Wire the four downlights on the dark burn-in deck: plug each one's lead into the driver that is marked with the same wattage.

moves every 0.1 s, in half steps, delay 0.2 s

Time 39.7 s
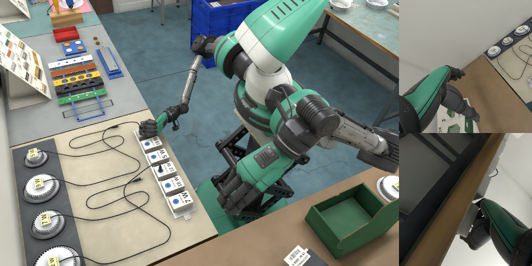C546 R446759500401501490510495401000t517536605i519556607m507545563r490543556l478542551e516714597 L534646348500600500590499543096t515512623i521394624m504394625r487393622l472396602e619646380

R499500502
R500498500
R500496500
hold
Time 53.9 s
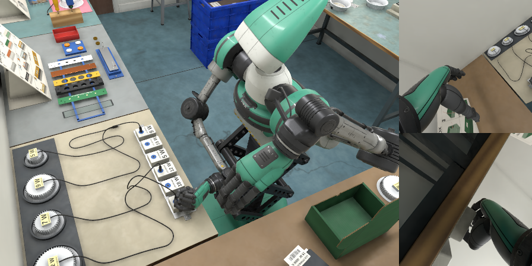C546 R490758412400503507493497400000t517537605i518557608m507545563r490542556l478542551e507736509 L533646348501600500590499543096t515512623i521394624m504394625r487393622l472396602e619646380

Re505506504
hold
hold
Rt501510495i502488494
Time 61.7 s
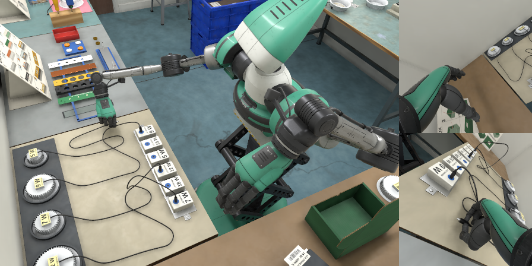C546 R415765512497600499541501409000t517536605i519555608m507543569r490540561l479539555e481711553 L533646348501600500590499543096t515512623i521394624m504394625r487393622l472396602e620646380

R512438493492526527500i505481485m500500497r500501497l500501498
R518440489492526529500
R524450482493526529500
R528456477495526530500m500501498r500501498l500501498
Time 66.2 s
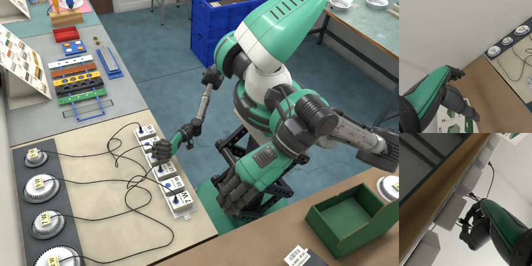C546 R463752464401501490510497401000t517536605i519555608m507545563r490543556l478541551e529743575 L533646348501600500590499543096t515512623i521394624m504394625r487393622l472396602e619646380

hold
R500506500
R500514500
R502520501
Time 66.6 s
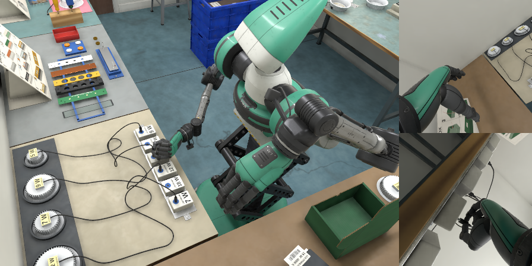C546 R463752464401501490510497401000t517536605i519555608m507545563r490543556l478541551e529743575 L533646348501600500590499543096t515512623i521394624m504394625r487393622l472396602e619646380

R502518501
R499514502
R497512503
R497514503
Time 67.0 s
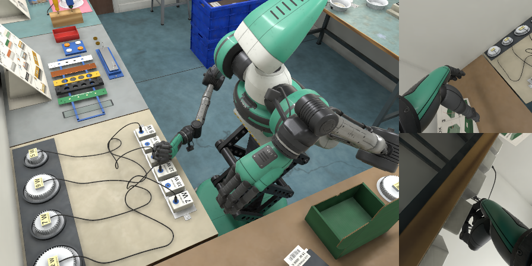C546 R464756464401501490510497401000t517536605i519555608m507545563r490543556l478541551e530744575 L533646348501600500590499543096t515512623i521394624m504394625r487393622l472396602e619646380

R499516504
R498518506
R498520506
R496518505
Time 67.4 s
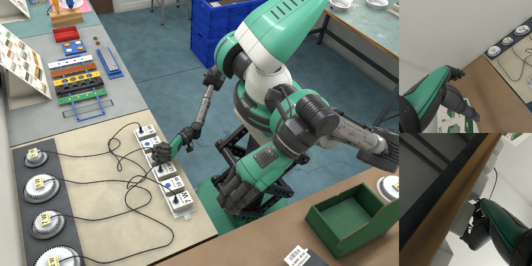C546 R463757464401501489510496401000t517536605i519555608m507545563r490543556l478541551e530744575 L533646348501600500590499543096t515512623i521394624m504394625r487393622l472396602e619646380

hold
hold
Rt505518491
hold
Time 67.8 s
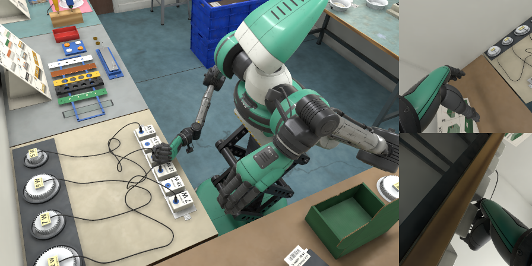C546 R463758464401501489510496401000t516536605i519555608m507545563r490543556l478541551e531744575 L533646348501600500590499543096t515512623i521394624m504394625r487393622l472396602e619646380

R499506504
R499502502
R500498500
R500496500
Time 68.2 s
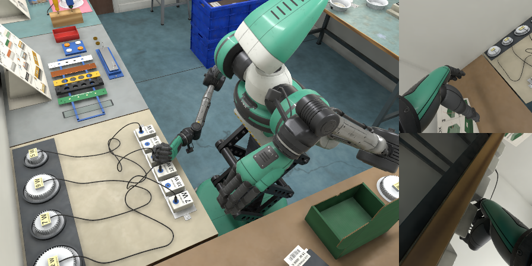C546 R463758464401501490510496401000t517536605i519555608m507545563r490543556l478541551e531744575 L533646348501600500590499543096t515512623i521394624m504394625r487393622l472396602e619646380

hold
hold
Rt503514494i504484488
R500500500t501505498i501494496
R500498500t500499500i500501500
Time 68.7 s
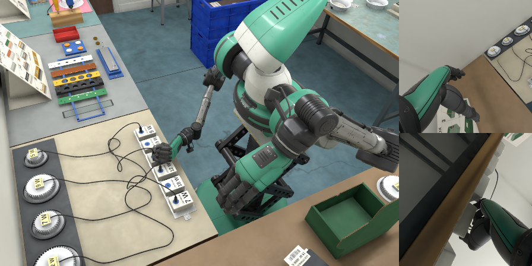C546 R463758464401502490510497401000t518535606i519555608m507545563r490543556l478541551e531744575 L533646348501600500590499543096t515512623i521394624m504394625r487393622l472396602e619646380

Rt500499500
R500498500t500498500i500501500
R504498501t500498500i500501500
R520490502t499494500i499507499m500499502r500499501l500499501
R538484505t499490501i499512499m500499505r500499502l501498503
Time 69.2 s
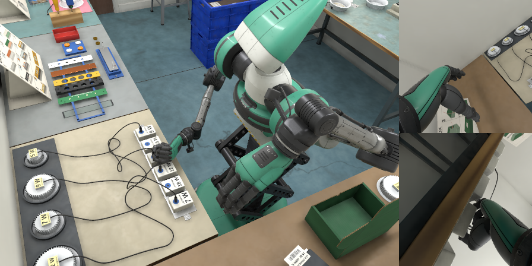C546 R464758464401501490510497401003t518533606i518557608m507545563r490543556l478541551e531744575 L533646348501600500590499543096t515512623i521394624m504394625r487393622l472396602e619646380

R551478517t499494501i499510499m500500506r500498506l501498505
R549476533t500499500i500504500m500500506r500499504
R519484556m500500506r500499507
R485496573501500502500i500499500l500500502
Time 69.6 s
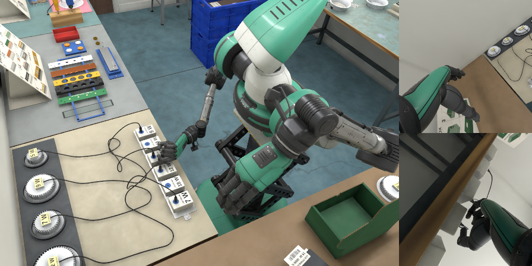C546 R470755466401502490510497401016t517525607i517568607m507544567r490542558l478539554e533743577 L533646348501600500590499543096t515512623i521394624m504394625r487393622l472396602e619646380

R464504581503500503500m499499503r500499504
R461504582l500500502e472430560
R461504582504502501500r500500501
R460502580l501500502
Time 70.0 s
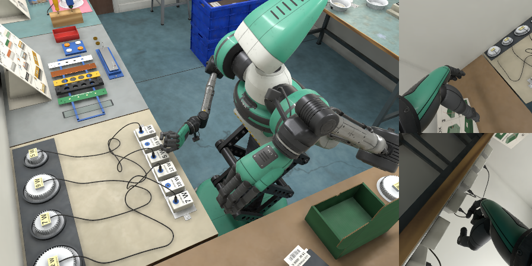C546 R469754479401501489511498401014t518526606i517568607m506544573r490540565l478539557e533733589 L533646348501600500590499543096t515512623i521394624m504394625r487393622l472396602e619646380

R453504574
R448506564
R440512541
R437514515
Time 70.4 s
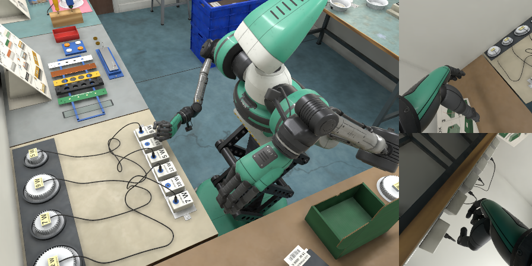C546 R460754495401501489511500401014t518527606i517568607m506543574r490540566l479539559e526718599 L533646348501600500590499543096t515512623i521394624m504394625r487393622l472396602e619646380

R446512501
R461508497
R482504499
R494502500
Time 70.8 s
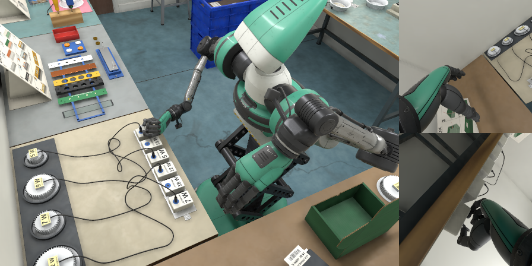C546 R448757500401500490510500401014t518527606i517568607m506543574r490540566l479539559e523717599 L533646348501600500590499543096t515512623i521394624m504394625r487393622l472396602e619646380

hold
hold
hold
Rt500505500i500495500
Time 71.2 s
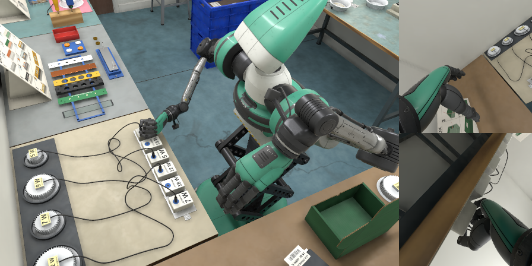C546 R446758499401500490510500401014t518527606i517568607m506543574r490540566l479539559e523718598 L533646348501600500590499543096t515512623i521394624m504394625r487393622l472396602e619646380

hold
Ri500495500
Ri501495500
Rt500501500i501495500
Rt500502500i501495500
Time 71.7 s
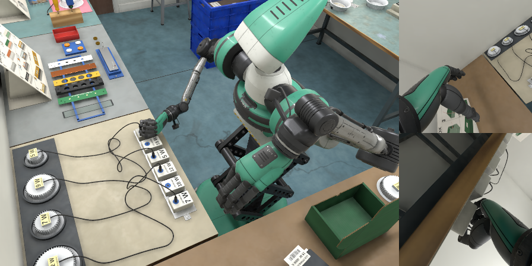C546 R446758499401500490510500401007t518531606i518563608m506543573r490540566l479539559e523718598 L533646348501600500590499543096t515512623i521394624m504394625r487393622l472396602e619646380

Rt500503500i500495500
Rt500503500i500495500
Rt500499500i500499500
Rt501507496i502493495m500500499r500500498l500500499
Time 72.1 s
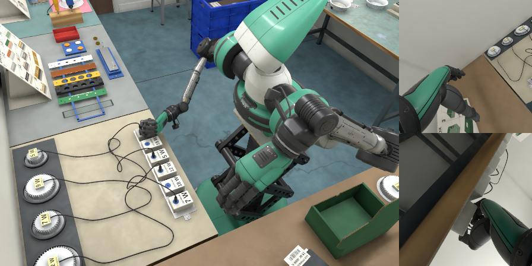C546 R446758499401501490510500401002t517533607i518557609m506543573r490540566l479539559e523718598 L533646348501600500590499543096t515512623i521394624m504394625r487393622l472396602e619646380

Rt502515491i503486490m501500497r500500497l500500497
Rt503521487i504481486
Rt502519489m500500497r500500497l501501497
R501502502t503519489i504481487m500500497r500500497
R501504504m500500497l501501498
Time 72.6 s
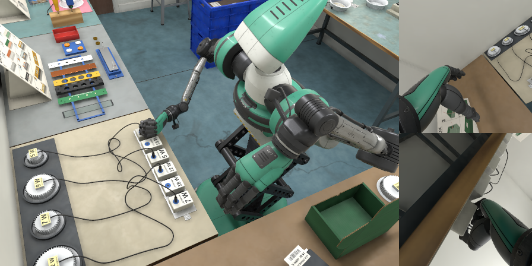C546 R446758499401500490510500401000t518536605i519556607m507543571r490540564l479539557e523718598 L533646348501600500590499543096t515512623i521394624m504394625r487393622l472396602e619646380

R501506504m500500497r500500497l500500498
R499510504m500500497l500500498
R499512504
Rm500500497r500501497l500501498
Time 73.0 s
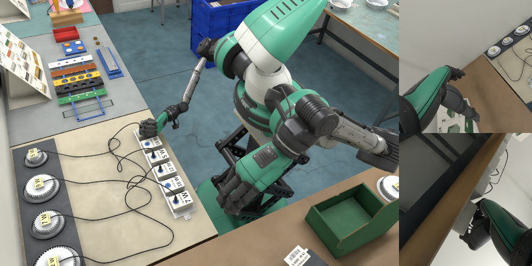C546 R446758500401500490510500401000t518536605i519556607m507543567r490540561l479540554e523718598 L533646348501600500590499543096t515512623i521394624m504394625r487393622l472396602e619646380

hold
R499512502502500501500
Rm500501499r500501499l500501499
R501510504
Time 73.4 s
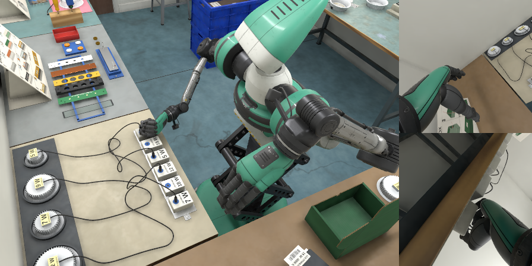C546 R446758500400500490510499401000t517536605i519556607m507543564r490541557l478541552e523718598 L533646348501600500590499543096t515512623i521394624m504394625r487393622l472396602e619646380

hold
R499510504i505480486m500501500r499501499
hold
R499510502
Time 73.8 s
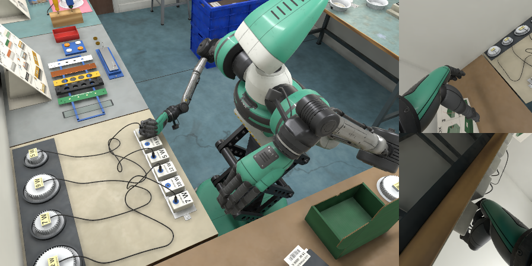C546 R446758500400499490510500400000t517536605i519556607m507544563r490542556l478542551e523718598 L533646348501600500590499543096t515512623i521394624m504394625r487393622l472396602e619646380

hold
R500510500
R501510498
hold
hold
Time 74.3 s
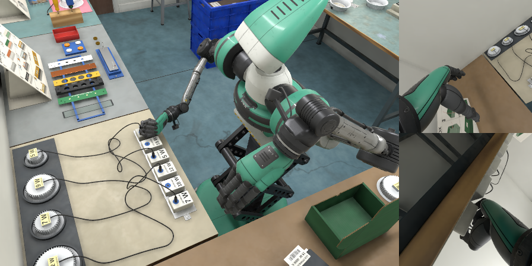C546 R446758500400499490510500400000t517536605i519556607m507545563r489542556l478542551e523719598 L533646348501600500590499543096t515512623i521394624m504394625r487393622l472396602e619646380

hold
R499504502
R499500502
R499496502
R499496502
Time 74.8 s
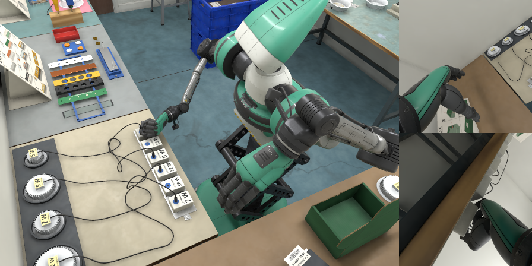C546 R446758500400500490510500400000t517536605i519556607m507545563r489542556l478542551e523719598 L533646348501600500590499543096t515512623i521394624m504394625r487393622l472396602e619646380

R500496500
R500496500
hold
hold
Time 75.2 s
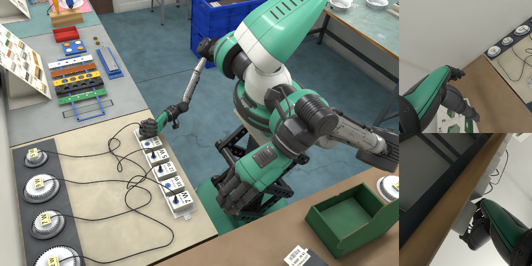C546 R446758500400500490510500400000t518536605i519556607m507545563r489542556l478542551e523718598 L533646348501600500590499543096t515512623i521394624m504394625r487393622l472396602e619646380

R500498500t501510495i502489494
Rt499500500i500499500
Rt500499500i499500500
Rt500499500i499501500
Rt500498500i500501499
R504498501t500497501i500502499
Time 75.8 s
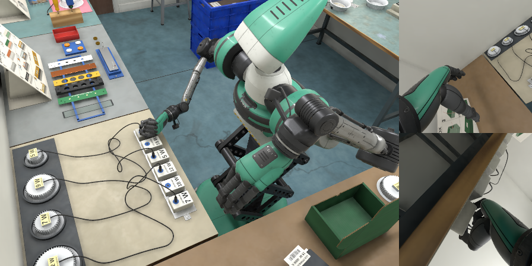C546 R446757500400500490510500400001t518535606i519557608m506545563r489542556l478542551e523718598 L533646348501600500590499543096t515512623i521394624m504394625r487393622l472396602e619646380

R520496502t499491501i498510499m500499504r500500503l500499503
R541492502t498486500i497517499m500498507r500499504
R560482493t497485501i497517500m500498507r500498507l501498506
R570470481i499510500m500500506l500499503
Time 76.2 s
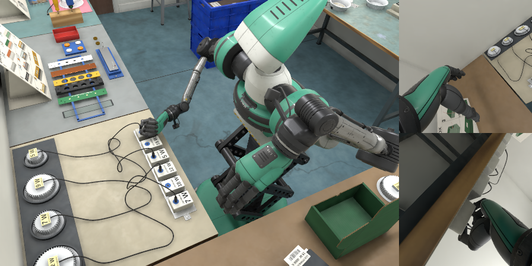C546 R447757500400499490510500400007t518530606i518561607m507545564r489542557l478542551e523717599 L533646348501600500590499543096t515512623i521394624m504394625r487393622l472396602e619646380

R572456467t499496500m500501504r500500504l500500503
R569448458m500501503r500500502l500500502
R559448455r500500502e508516494
R549454460e507518492
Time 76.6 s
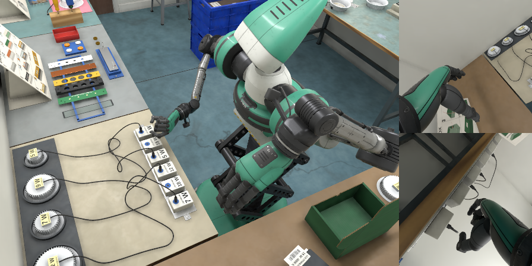C546 R460751497400500490510500400029t516516607i516577607m507543572r490540563l478540556e525715601 L533646348501600500590499543096t515512623i521394624m504394625r487393622l472396602e619646380

R539460468r500500502l501500501e509520492
R532470476
R519484485
R506492493500498500500l500499501
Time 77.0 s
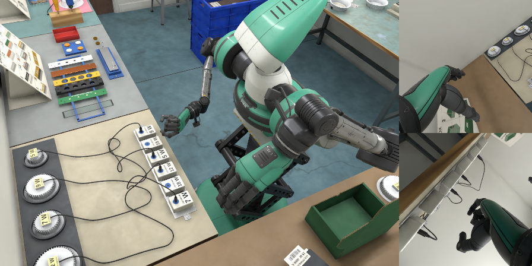C546 R471742489400500490510500400029t516516607i516578607m506544574r490540565l478540558e528718600 L533646348501600500590499543096t515512623i521394624m504394625r487393622l472396602e620646380

hold
hold
hold
Rl501500500
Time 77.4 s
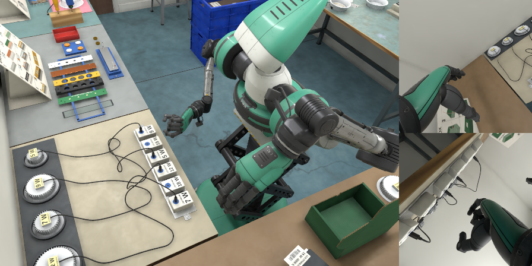C546 R474739487401500490510500401029t516516607i516578607m506544574r490540566l478539559e528720599 L533646348501600500590499543096t515512623i521394624m504394625r487393622l472396602e619646380

hold
R500502500
hold
hold
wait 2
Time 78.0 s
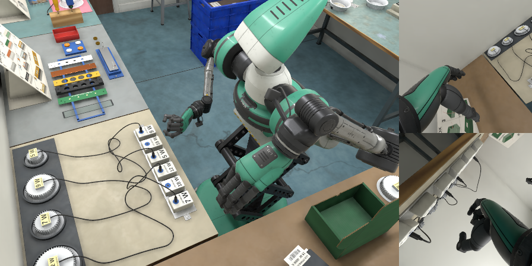C546 R474740487401500489511500401029t516516607i516578607m506544574r490540567l479539560e528720599 L533646348501600500590499543096t515512623i521394624m504394625r487393622l472396602e619646380

hold
hold
hold
hold
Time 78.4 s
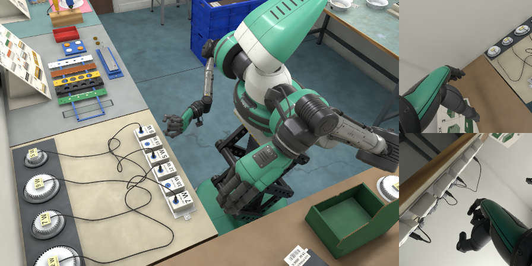C546 R474740487401500489511500401029t516516607i516578607m506544574r490540567l479539560e528720599 L533646348501600500590499543096t515512623i521394624m504394625r487393622l472396602e619646380

hold
hold
hold
hold
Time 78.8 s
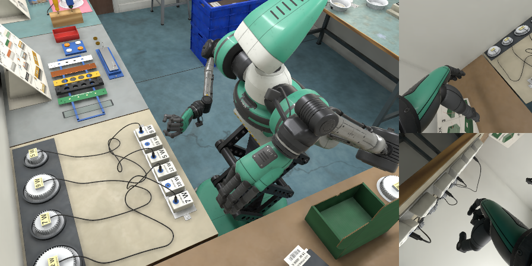C546 R474740487401500489511500401029t516516607i516578607m506544574r490540567l479539560e528720599 L533646348501600500590499543096t515512623i521394624m504394625r487393622l472396602e619646380

done
